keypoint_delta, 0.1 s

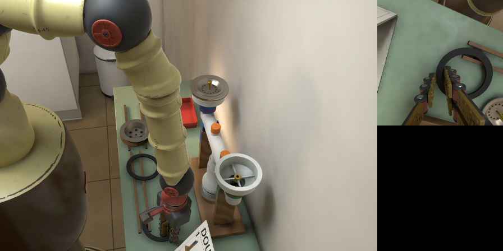R -29 985 536, -7 100 4, -55 -7 83, 17. Camera 1011, 2 71 70, 100 -2 0

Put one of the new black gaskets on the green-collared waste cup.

R501463501491498513510501486
